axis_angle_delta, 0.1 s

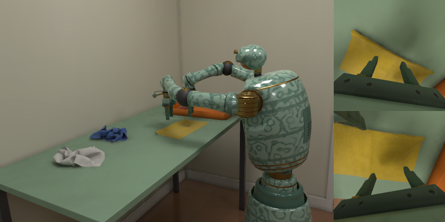R 546 -45 82, 0 -1 -100, 34 -94 1, 77. L 642 56 76, -1 0 -100, 23 -97 0, 62. Base. Camera -294 1541 548, 52 -82 -24, -85 -53 -5

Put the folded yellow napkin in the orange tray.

right position: -1.5 2.8 -0.2; rotation: 0.04 -0.03 -1.00 8.8
left position: -0.1 -1.8 -0.6; rotation: 0.03 -0.01 -1.00 9.6
base: 0.0 0.0 0.0
